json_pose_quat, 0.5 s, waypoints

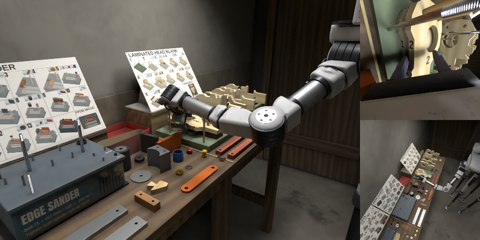R 780 149 887, 28 -68 -68, 26 -63 73, 62. Base. Camera 110 920 1248, 64 -69 -33, -74 -67 -2
{"arm": {"position": [0.780, 0.149, 0.887], "rotation": [0.391, 0.900, 0.178, 0.076], "gripper": 0.062}, "base": [0.000, 0.000, 0.000]}

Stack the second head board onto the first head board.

{"arm": {"position": [0.773, 0.165, 0.912], "rotation": [0.377, 0.906, 0.179, 0.073]}}
